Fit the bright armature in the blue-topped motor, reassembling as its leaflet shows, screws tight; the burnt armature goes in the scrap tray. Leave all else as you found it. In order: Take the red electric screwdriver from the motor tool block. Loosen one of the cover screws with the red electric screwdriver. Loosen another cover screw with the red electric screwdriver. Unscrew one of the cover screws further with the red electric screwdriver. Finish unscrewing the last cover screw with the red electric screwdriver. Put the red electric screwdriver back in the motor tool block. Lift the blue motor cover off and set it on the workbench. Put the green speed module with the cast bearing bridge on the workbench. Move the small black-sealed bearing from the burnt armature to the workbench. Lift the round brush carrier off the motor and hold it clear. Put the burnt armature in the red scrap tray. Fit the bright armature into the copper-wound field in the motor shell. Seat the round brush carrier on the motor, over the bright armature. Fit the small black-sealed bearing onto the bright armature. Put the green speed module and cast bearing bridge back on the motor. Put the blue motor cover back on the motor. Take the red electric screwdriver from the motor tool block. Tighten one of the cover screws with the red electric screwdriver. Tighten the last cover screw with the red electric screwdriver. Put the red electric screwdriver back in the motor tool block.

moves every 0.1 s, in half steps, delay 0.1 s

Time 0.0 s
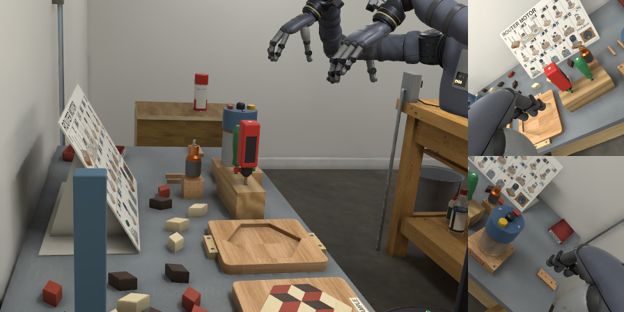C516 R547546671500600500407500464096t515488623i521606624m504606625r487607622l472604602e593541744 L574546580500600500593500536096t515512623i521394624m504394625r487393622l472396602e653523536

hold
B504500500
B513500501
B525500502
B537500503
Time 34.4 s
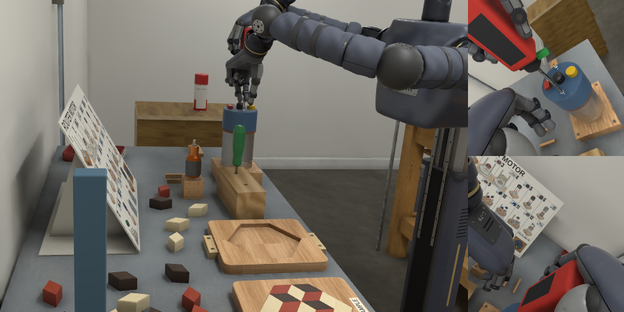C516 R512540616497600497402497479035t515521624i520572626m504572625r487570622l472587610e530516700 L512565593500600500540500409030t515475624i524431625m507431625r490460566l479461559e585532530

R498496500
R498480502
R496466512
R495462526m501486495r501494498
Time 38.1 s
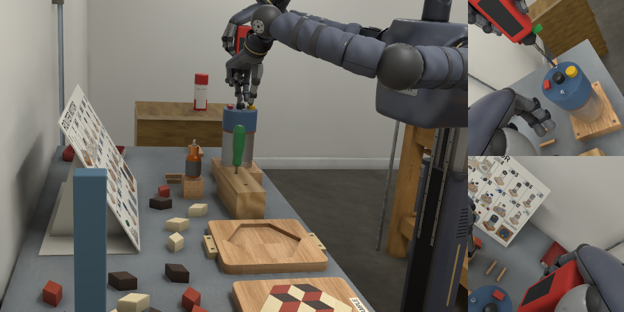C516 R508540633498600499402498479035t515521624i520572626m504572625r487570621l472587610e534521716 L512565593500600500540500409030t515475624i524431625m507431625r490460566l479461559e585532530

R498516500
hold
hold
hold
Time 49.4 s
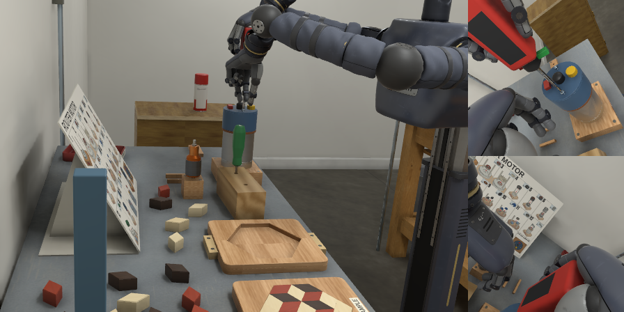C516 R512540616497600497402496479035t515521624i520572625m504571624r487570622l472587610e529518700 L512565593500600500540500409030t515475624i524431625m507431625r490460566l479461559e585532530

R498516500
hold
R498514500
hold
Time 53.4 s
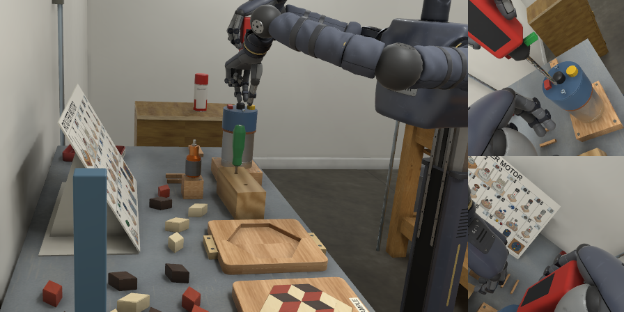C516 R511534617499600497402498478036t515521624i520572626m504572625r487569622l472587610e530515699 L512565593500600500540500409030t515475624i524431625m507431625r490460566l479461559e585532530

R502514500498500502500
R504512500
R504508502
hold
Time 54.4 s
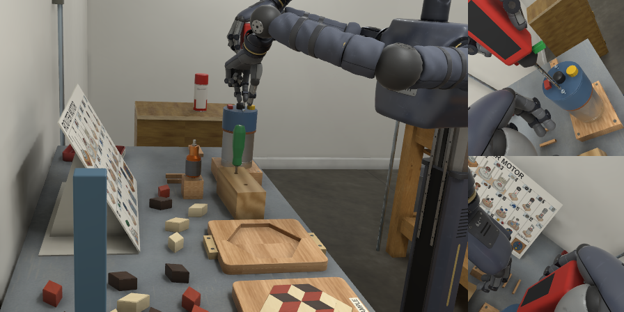C516 R512538616498600496402497478036t515521624i520572626m504572625r486569622l472587610e529518700 L512565593500600500540500409030t515475624i524431625m507431625r490460566l479461559e585532530

R500504500
R502504500
R502506500
R502506500
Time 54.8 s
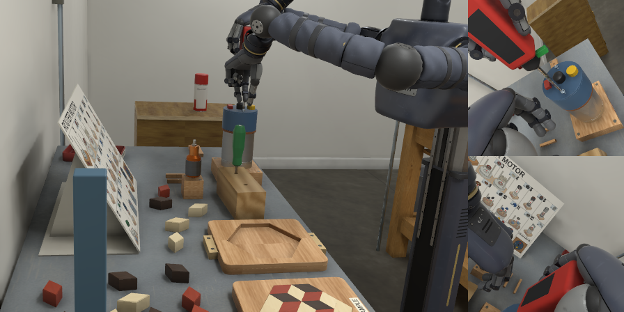C516 R511540616498600496402497478036t515521624i520572626m504572625r486569622l472587610e529519700 L512565593500600500540500409030t515475624i524431625m507431625r490460566l479461559e585532530

R502506500
R500508500
R500510500
R500510500
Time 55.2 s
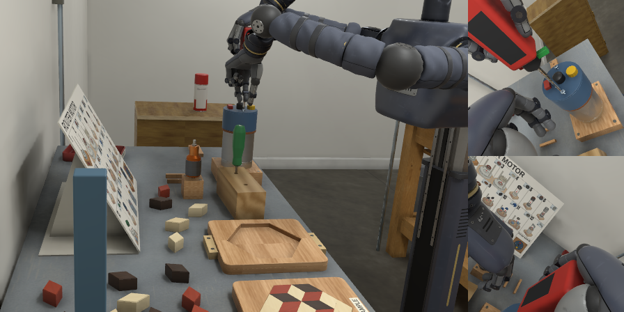C516 R512540616498600496402497479036t515521624i520572626m504572625r486569622l472587610e529519700 L512565593500600500540500409030t515475624i524431625m507431625r490460566l479461559e585532530

R500512500
hold
hold
R498512500
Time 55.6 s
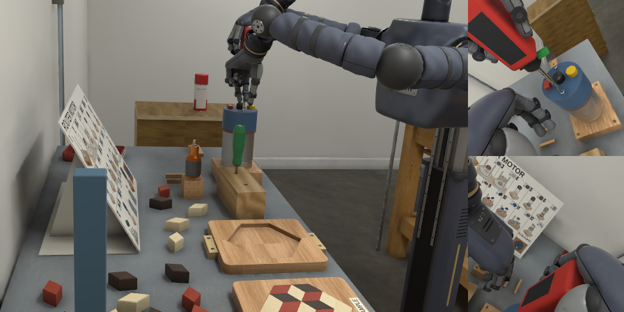C516 R512540616497600496402497479036t515521624i520572626m504572625r486569622l472587610e529519700 L512565593500600500540500409030t515475624i524431625m507431625r490460566l479461559e585532530

hold
hold
hold
R500514500
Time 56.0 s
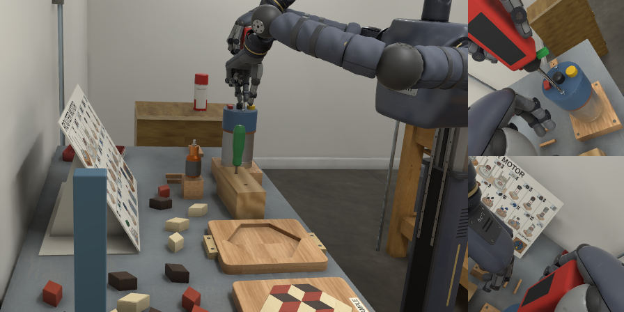C516 R512540616497600496402497479036t515521624i520572626m504572625r486569622l472587610e529519700 L512565593500600500540500409030t515475624i524431625m507431625r490460566l479461559e585532530

hold
hold
R498512500
hold
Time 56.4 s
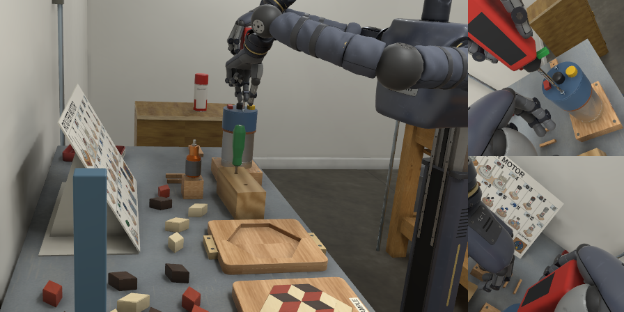C516 R512540616497600496402496479036t515521624i520572626m504572625r486569622l472587610e529519700 L512565593500600500540500409030t515475624i524431625m507431625r490460566l479461559e585532530

R498514500
R500514500
hold
hold
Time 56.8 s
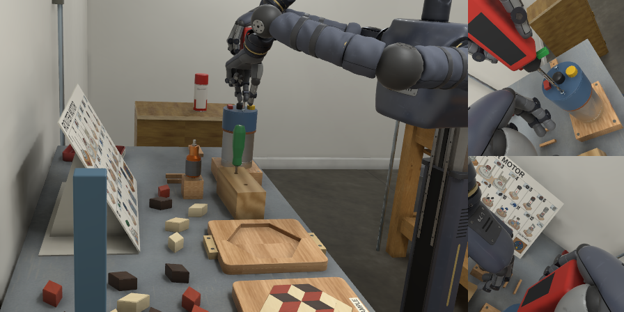C516 R512540616497600496402497479036t515521624i520572626m504572625r486569622l472587610e529519700 L512565593500600500540500409030t515475624i524431625m507431625r490460566l479461559e585532530

hold
hold
hold
hold
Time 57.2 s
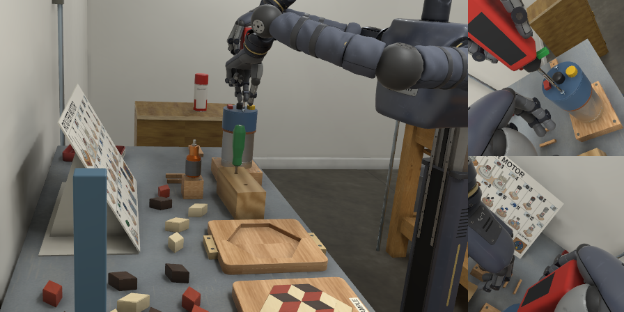C516 R512540616497600496402496479036t515521624i520572626m504572625r486569622l472587610e529519700 L512565593500600500540500409030t515475624i524431625m507431625r490460566l479461559e585532530

R498516500t503539486m500485495r502493498
hold
hold
R498514500
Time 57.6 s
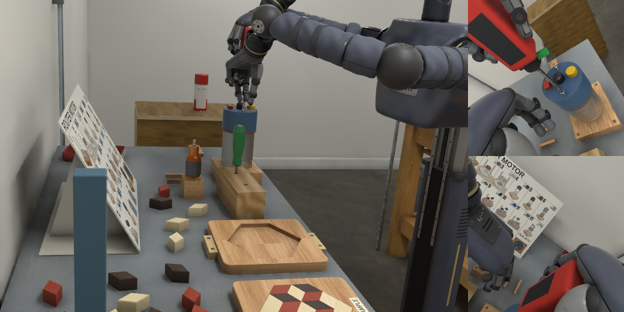C516 R512540616497600496402496479036t515521624i520571626m504571625r487569622l472587610e529519700 L512565593500600500540500409030t515475624i524431625m507431625r490460566l479461559e585532530

hold
hold
R500516500
hold
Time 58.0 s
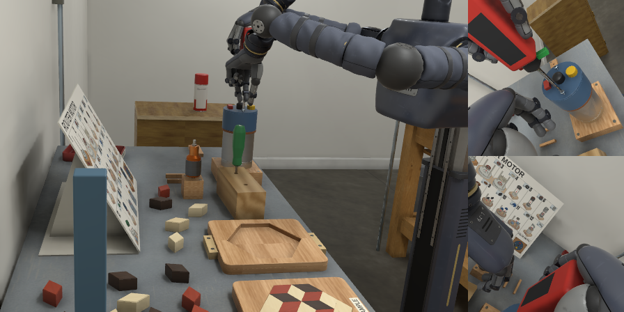C516 R512540616497600496402497479036t516521624i520571626m504571625r487569622l472587610e529519700 L512565593500600500540500409030t515475624i524431625m507431625r490460566l479461559e585532530

hold
hold
R498512498
R498502498
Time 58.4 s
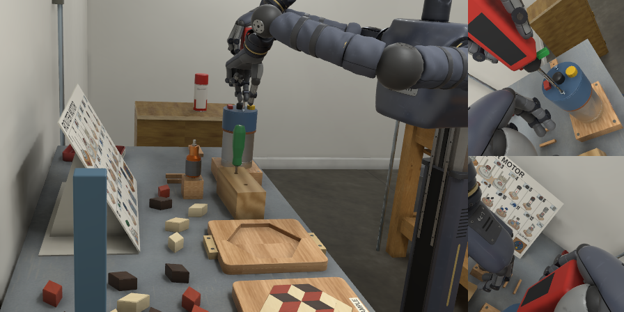C516 R512540616497600496402496479036t516521624i520571626m504571625r487569621l472587610e529519700 L512565593500600500540500409030t515475624i524431625m507431625r490460566l479461559e585532530

R498490500
R500476500
R500464500500500500500
R502466500e504476496
